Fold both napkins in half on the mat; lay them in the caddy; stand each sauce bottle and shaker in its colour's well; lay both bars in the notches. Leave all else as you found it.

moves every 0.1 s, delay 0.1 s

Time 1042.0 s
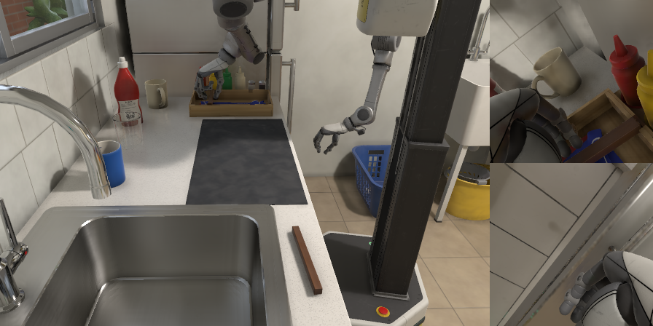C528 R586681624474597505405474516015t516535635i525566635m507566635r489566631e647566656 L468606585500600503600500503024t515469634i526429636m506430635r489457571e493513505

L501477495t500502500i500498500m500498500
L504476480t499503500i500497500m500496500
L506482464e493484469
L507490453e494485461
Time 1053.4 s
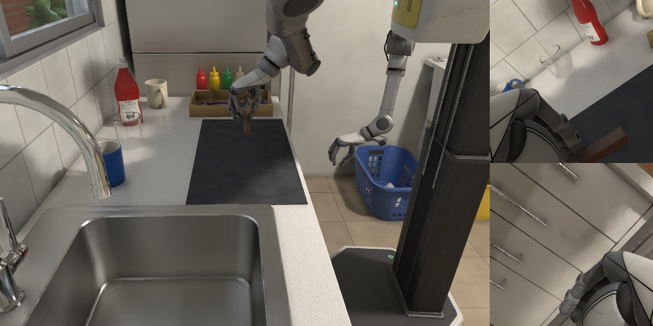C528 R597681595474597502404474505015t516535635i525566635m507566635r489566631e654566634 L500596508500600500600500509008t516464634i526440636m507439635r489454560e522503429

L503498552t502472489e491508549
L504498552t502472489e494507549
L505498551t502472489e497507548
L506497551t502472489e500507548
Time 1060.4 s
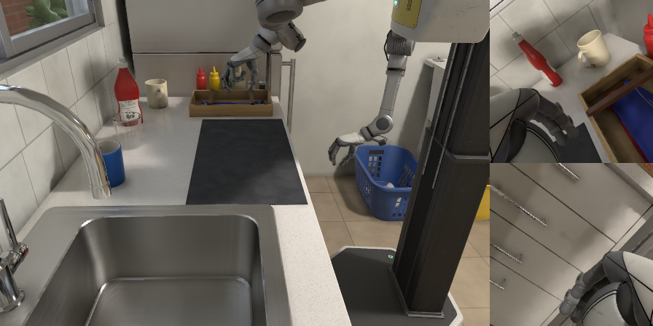C528 R597681595474597502404474505015t516535635i525566635m507566635r489566631e654566634 L496589554499600501600501506059t512487634i525412636m507412635r489457571e518511470

L488493451499500499500e498488456
L491494461
L495495473
L498498487
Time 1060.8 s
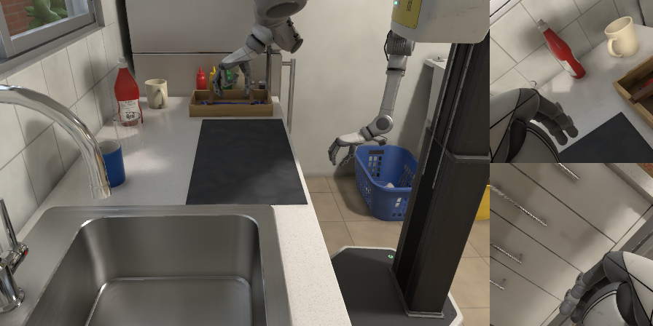C528 R597681595474597502404474505015t516535635i525566635m507566635r489566631e654566634 L491586534500600501600500506060t512487634i525412635m507412635r489457571e518507451

hold
hold
hold
hold
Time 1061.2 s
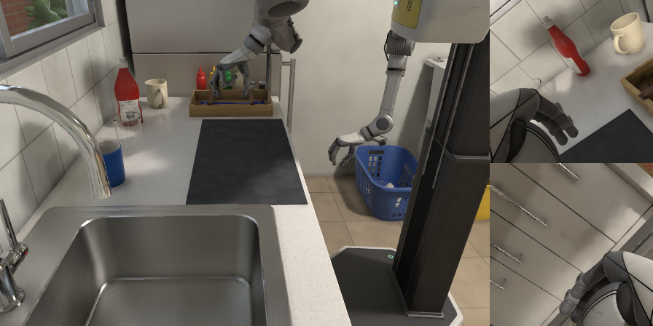C528 R597681595474597502404474505015t516535635i525566635m507566635r489566631e654566634 L490586531500600500600500506060t512487634i525412636m507412635r489457571e518506448

hold
hold
hold
hold
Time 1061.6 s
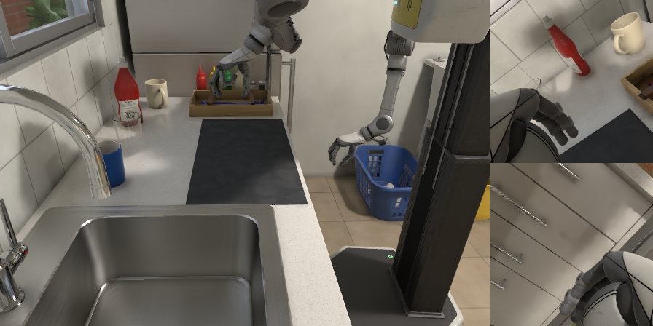C528 R597681595474597502404474505015t516535635i525566635m507566635r489566631e654566634 L490586531500600500600500507060t512487634i525412635m507412635r489457571e518506448

hold
hold
hold
hold
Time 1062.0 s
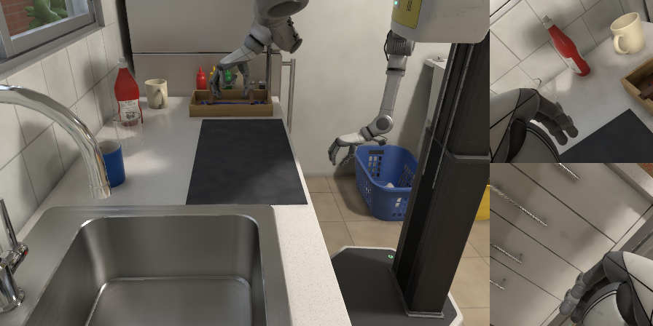C528 R597681595474597502404474505015t516535635i525566635m507566635r489566631e654566634 L490586531500600500600500506060t512487634i525412636m507412635r489457571e518506448

hold
hold
hold
hold
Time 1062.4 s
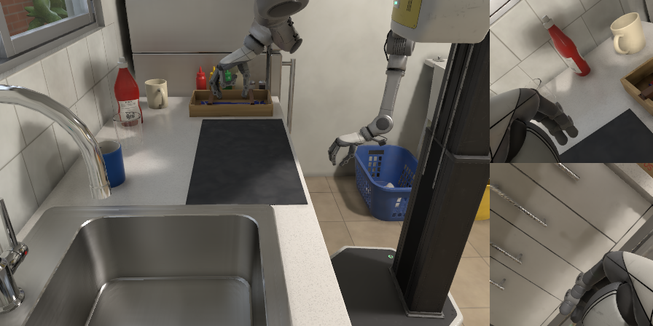C528 R597681595474597502404474505015t516535635i525566635m507566635r489566631e654566634 L490586531500600500600500506060t512487634i525412635m507412635r489457571e518506448

done
